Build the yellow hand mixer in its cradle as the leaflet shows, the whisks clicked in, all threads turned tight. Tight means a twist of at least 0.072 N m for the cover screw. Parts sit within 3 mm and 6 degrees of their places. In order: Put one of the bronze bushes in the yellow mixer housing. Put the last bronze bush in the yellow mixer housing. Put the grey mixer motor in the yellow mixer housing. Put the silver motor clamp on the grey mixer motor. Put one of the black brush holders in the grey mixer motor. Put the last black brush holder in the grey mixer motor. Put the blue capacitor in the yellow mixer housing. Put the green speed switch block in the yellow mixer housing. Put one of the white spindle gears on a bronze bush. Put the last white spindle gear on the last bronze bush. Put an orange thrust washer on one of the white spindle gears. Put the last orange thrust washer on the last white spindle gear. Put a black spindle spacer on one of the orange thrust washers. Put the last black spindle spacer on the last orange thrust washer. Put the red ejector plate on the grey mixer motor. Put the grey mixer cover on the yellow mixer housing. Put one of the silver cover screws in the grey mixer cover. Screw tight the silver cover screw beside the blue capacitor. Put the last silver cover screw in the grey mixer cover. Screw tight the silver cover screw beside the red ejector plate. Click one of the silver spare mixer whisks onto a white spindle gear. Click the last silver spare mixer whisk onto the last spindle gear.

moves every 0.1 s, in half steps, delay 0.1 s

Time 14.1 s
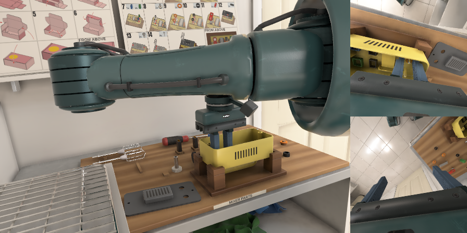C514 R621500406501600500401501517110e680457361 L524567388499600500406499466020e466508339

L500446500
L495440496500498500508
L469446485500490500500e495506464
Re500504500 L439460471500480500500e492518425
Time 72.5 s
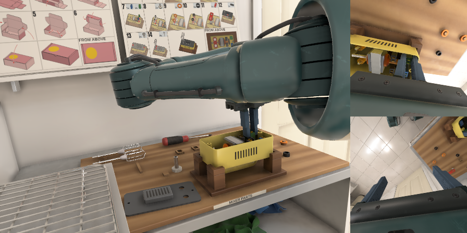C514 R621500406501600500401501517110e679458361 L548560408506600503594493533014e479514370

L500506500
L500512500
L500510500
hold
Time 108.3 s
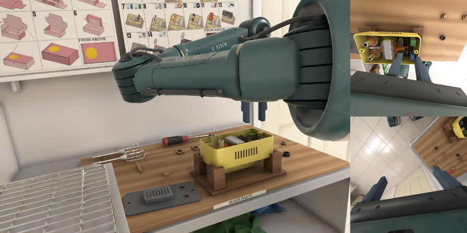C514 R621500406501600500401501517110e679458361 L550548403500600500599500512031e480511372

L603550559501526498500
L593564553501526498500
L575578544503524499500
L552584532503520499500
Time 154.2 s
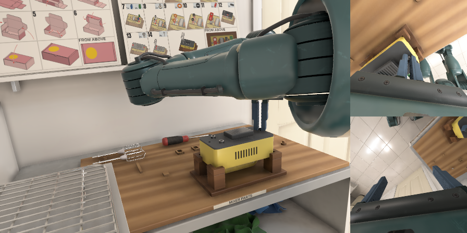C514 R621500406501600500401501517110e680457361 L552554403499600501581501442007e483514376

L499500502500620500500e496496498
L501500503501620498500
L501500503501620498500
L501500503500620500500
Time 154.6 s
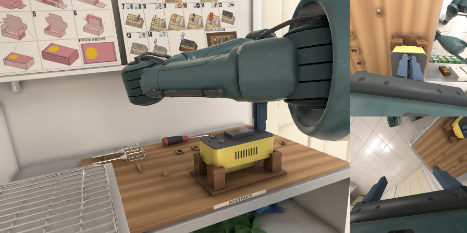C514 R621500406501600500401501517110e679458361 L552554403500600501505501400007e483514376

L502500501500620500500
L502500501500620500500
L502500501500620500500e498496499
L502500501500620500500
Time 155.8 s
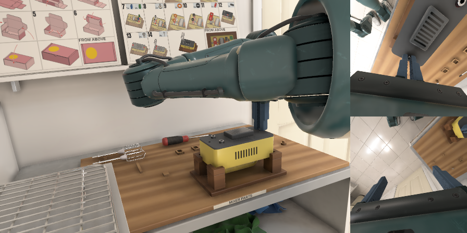C514 R621500406501600500401501517110e680457361 L553554403500600501446500584007e484515376

hold
hold
L500500500500500500510
L500500500500500500506
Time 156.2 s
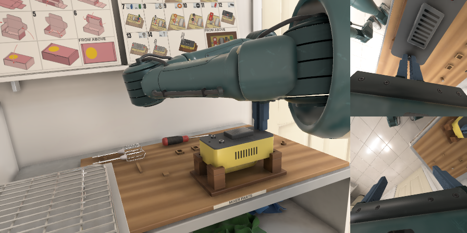C514 R621500406501600500401501517110e680457361 L553555403500600500450500587007e484514376

hold
hold
L500500500500490500500
L500500500500450500500
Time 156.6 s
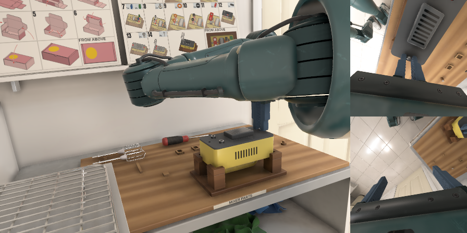C514 R621500406501600500401501517110e679457361 L553555403500600500449500586013e484515376

L499500502500406500500
L497500501500384500500
L498500499500380500500
L498500499500380500500e500494500
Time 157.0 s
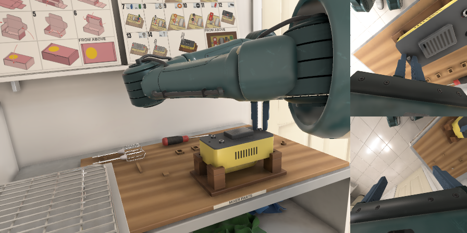C514 R621500406501600500401501517110e679457361 L552554404500600501406500535013e484515376

L500500500500380500500
L499498502500380500500
L500498500500380500500
L498502499500380500500
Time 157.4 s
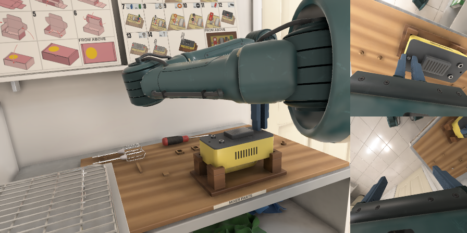C514 R621500406501600500401501517110e679458361 L552554404500600501414500448013e483514376

L498502499500380500500
L498500499500382500500e495494496
L501500498500380500500
L501500498500380500500
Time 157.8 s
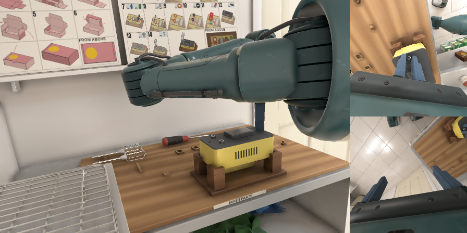C514 R621499406501600500401501517110e679458361 L552554403500600501487500401013e483514376

L501500498500380500500
L500500500500380500500
L501500498500380500500
L501500498500380500500e500494500
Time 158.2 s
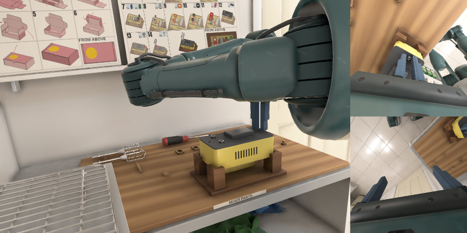C514 R621500406501600500401501517110e679458361 L552555403500600501569501428013e483514376

L501500498500380500500
L502500501500382500500
L502500501499382502500
L502500501499382502500
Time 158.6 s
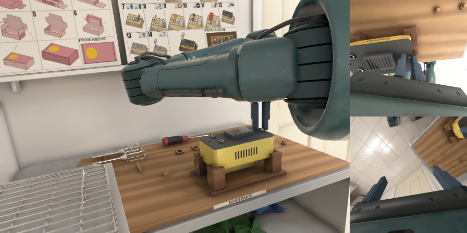C514 R621500406501600500401501517110e679458361 L552555403500600500600500509013e483514376

L502500501500380500500
L500500500500380500500e500494500
L500500500500380500500
L499498502500380500500
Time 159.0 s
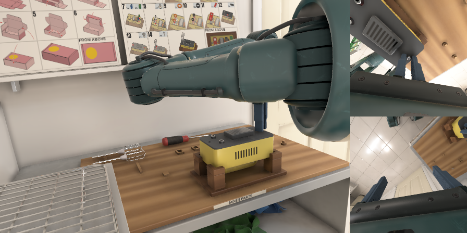C514 R621500406501600500401501517110e679458361 L553555403500600500555500584013e483513376

L501498503500390500487
L500500500500430500500
L500502500500474500500
hold
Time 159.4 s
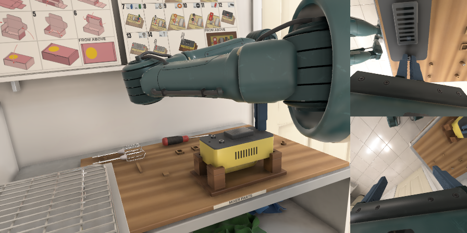C514 R621500406501600500401501517110e679458361 L553554403500600500494500600007e483513376

L500502500500508500500
L500502500500550500500
L500502500500596500500
L500502500500616500500e500496500
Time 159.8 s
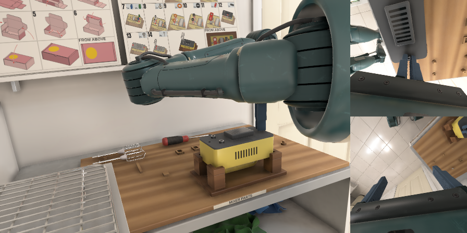C514 R621500406501600500401501517110e679458361 L553554403500600500518500598007e483514376

L500502500500620500500
L498502499500620500500
L498502499500620500500
L498502499500620500500
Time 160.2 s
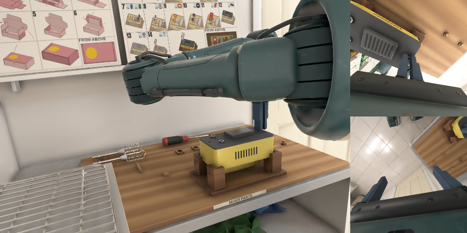C514 R621500406501600500401501517110e679458361 L552554403499600500588500547007e483513376

L498502499500620500500
L498502499500620500500e497496497
L497502501500620500500
L499502502500620500500
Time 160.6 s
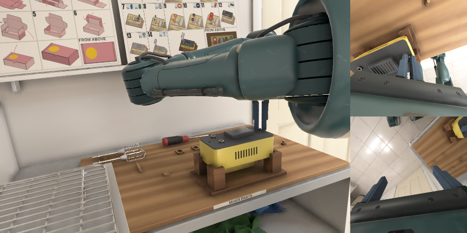C514 R621499406501600500401501517110e680457361 L552554403499600501592501461007e483514376

L499502502500620500500
L499502502500620500500
L499502502500620500500
L499502502500618500500
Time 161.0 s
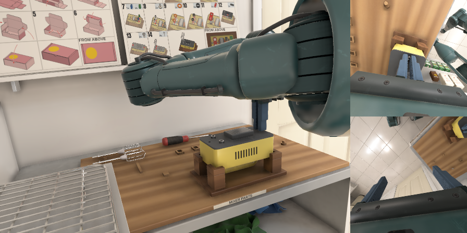C514 R621500406501600500401501517110e680457361 L552554403499600501527501404007e483514376

L499502502500620500500
L499502502500620500500e496496498
L501502503500618500500
L501502503500620500500
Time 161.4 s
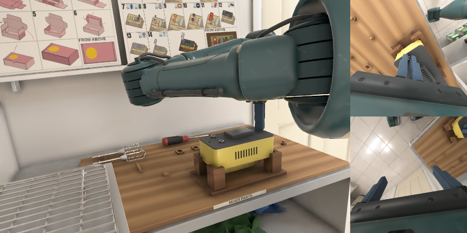C514 R621500406501600500401501517110e680457361 L552554403500600501442501419007e483514376

L502502501500620500500
L502502501500620500500
L502502501500618500500
L502502501500620500500e500496500
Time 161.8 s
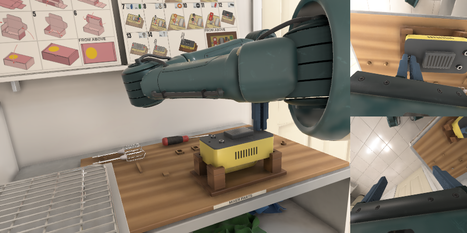C514 R621500406501600500401501517110e679458361 L552555404500600501400500495007e483515376

L502502501500620500500
L500502500500618500500
L500502500500612500500
L500502500500572500500
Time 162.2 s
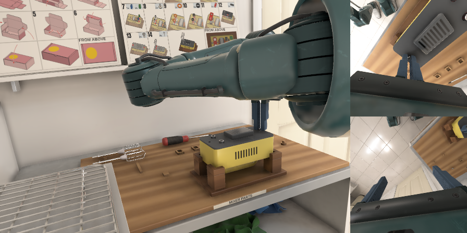C514 R621500406501600500401501517110e680457361 L553555403500600500433500574007e483514376

hold
L500502500500504500500
hold
hold
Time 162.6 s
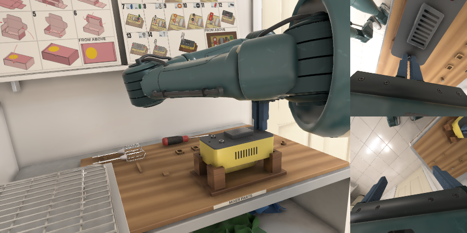C514 R621500406501600500401501517110e680457361 L553555403500600500450500587007e483515376

L500502500500498500510
L500502500500498500506
hold
hold
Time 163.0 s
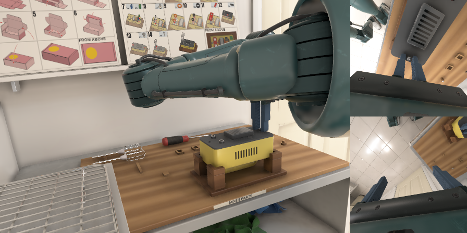C514 R621500406501600500401501517110e680457361 L553555403500600500450500587013e483515376

L500498500500492500500
L500498500500450500500
L499500502500406500500
L499500502500386500500
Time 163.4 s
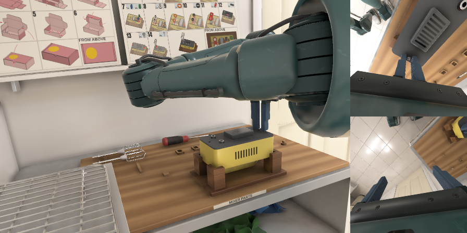C514 R621500406501600500401501517110e680457361 L553555403500600500430500571013e483515376

L499500502500380500500
L500500500500380500500
L498500499500380500500
L498500499500380500500e500494500
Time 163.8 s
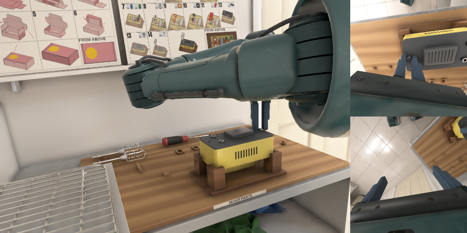C514 R621500406501600500401501517110e680457361 L552555404500600501400500491013e483515376

L498500499500380500500
L500498500500382500500
L500498500500380500500
L500500500500380500500
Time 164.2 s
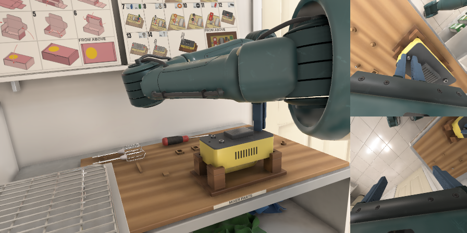C514 R621500406501600500401501517110e679458361 L552555403500600501445501416013e483515376

L499502497500380500500
L499502497500380500500e495494496
L501500498500380500500
L500500500500380500500
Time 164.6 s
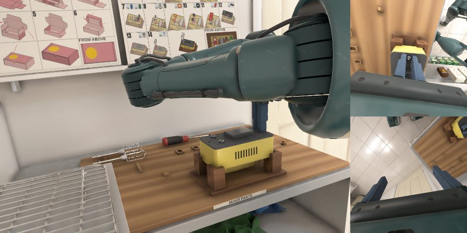C514 R621499406501600500401501517110e679457361 L552555403499600501531501405013e483515376

L500500500500382500500
L500500500500380500500
L503500499500380500500
L503500499502380501500
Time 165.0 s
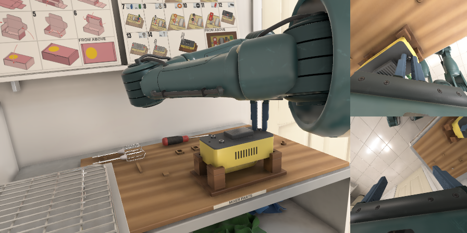C514 R621500406501600500401501517110e680457361 L552555403500600500594500465013e483515376

L502500501502382501500e503494503
L500500500500380500500
L500500500498380499500
L500500500498380499500
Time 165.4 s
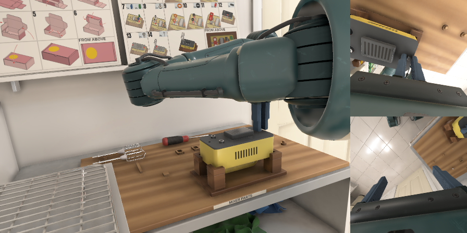C514 R621500406501600500401501517110e679458361 L552555403499600501586500551013e483514376

L502500501500380500500
L502500501500380500500
L502500501500388500487
L500500500500430500500
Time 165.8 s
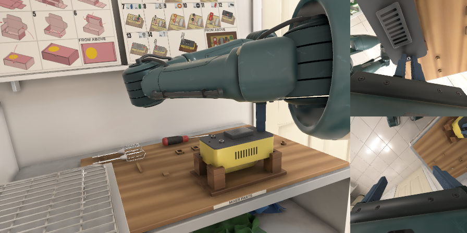C514 R621500406501600500401501517110e679458361 L553555403500600500514500599012e484515376

hold
L500500500500496500500
L500500500500508500500
L500500500500550500500e502494501
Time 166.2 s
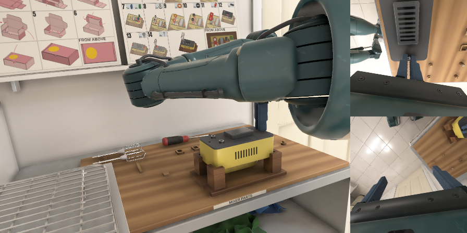C514 R621500406501600500401501517110e679458361 L553555403500600500494500600007e484515376

L500500500500594500500
L498500499500616500500
L498500499500618500500
L498500499500620500500
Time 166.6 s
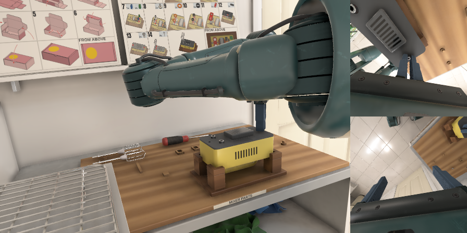C514 R621500406501600500401501517110e680457361 L553555403500600500559500581007e483515376

L498500499500620500500e502496501
L498500499500620500500
L497500501500620500500
L497500501500620500500
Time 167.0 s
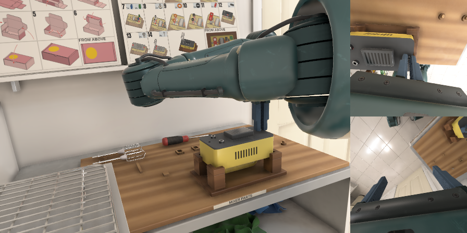C514 R621500406501600500401501517110e680457361 L552555403500600500600500505007e483514376

L499500502500620500500
L499500502500620500500e500496500
L499500502500618500500
L499500502500620500500
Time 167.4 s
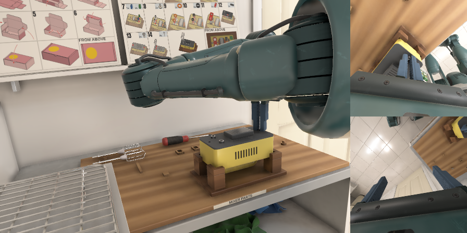C514 R621499406501600500401501517110e679457361 L552555403499600500566501425007e483515376

L499500502500620500500
L501500503501620498500
L501500503501622498500
L502500501500622500500e496494498
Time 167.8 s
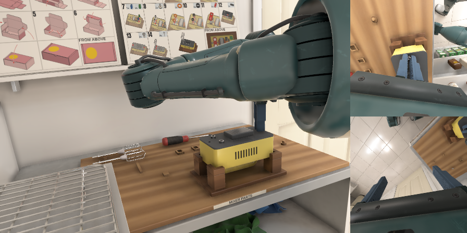C514 R621500406501600500401501517110e680457361 L552555403500600501482501402007e483515376

L502500501500618500500
L502500501500618500500
L502500501500620500500
L502500501500622500500
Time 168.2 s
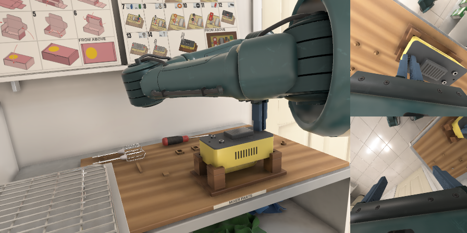C514 R621500406501600500401501517110e680457361 L552555404500600501412500452007e483515376

L502500501500620500500
L503500499500620500500
L501500498500618500500
L501500498500620500500e498494499
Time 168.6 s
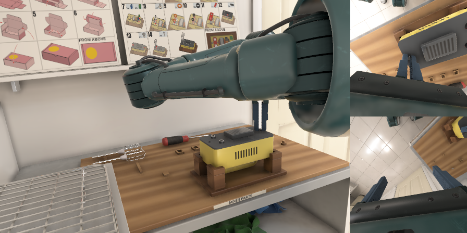C514 R621500406501600500401501517110e680457361 L553555404500600501408500538007e484515376

L501500498500612500500
L500500500500570500500
L500500500
hold
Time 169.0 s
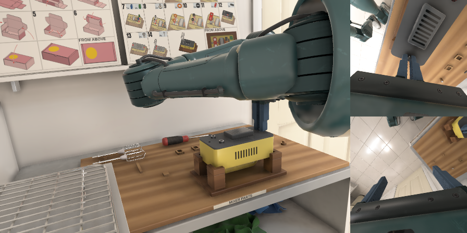C514 R621500406501600500401501517110e680457361 L553555403500600500450500586007e484515376

hold
L500500500500500500510
L500500500500500500506
hold
hold
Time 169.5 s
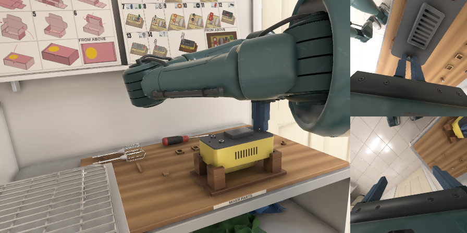C514 R621500406501600500401501517110e680457361 L553555403500600501450499587013e484515376

L500500500500474500500
L500500500500426500500
L499500502500392500500
L499500502500382500500
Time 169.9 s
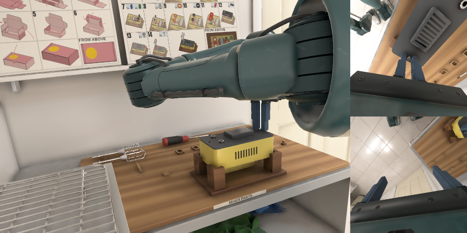C514 R621500406501600500401501517110e680457361 L553555403500600501430500571013e484515376

L498500499500380500500
L498500499500380500500e495496496
L498500499500378500500
L500500500500382500500
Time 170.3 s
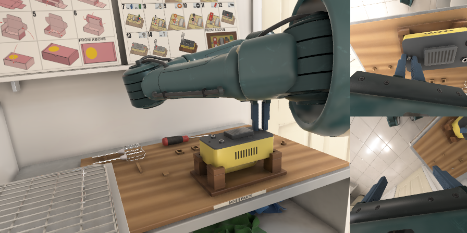C514 R621500406501600500401501517110e680457361 L552555404500600501401500490013e483515376

L500500500500380500500
L498500499500380500500
L498500499500380500500e498494499
L498500499500382500500
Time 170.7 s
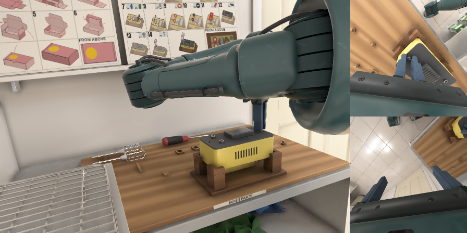C514 R621500406501600500401501517110e680457361 L552555404500600501446500416013e483515376

L500498500500378500500
L501500498500380500500
L501500498500382500500
L501500498502382501500
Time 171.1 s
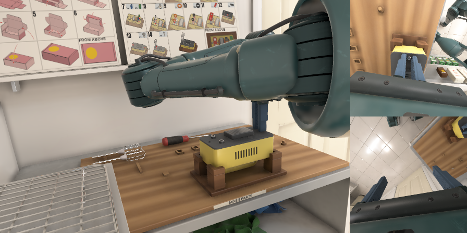C514 R621500406501600500401501517110e680457361 L552555403500600500532501405013e483515376

L501500498502380501500
L502500501500380500500e498496499
L502500501500380500500
L501502498500380500500
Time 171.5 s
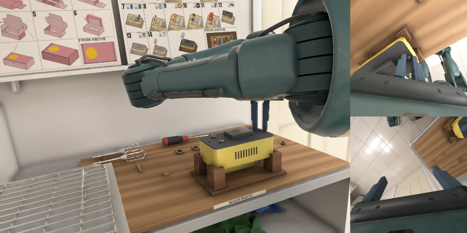C514 R621500406501600500401501517110e680457361 L552555403499600501594501465013e483515376

L501502498500382500500
L502500501500382500500
L502498501500380500500e499494502
L502498501500380500500
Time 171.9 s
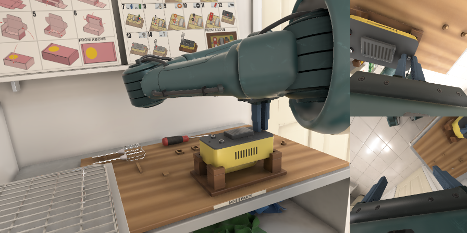C514 R621500406501600500401501517110e680456361 L553555403499600501586500551013e484515376

L499500502500378500500
L499500502500378500500
L499500502500408500487
L500500500500454500500
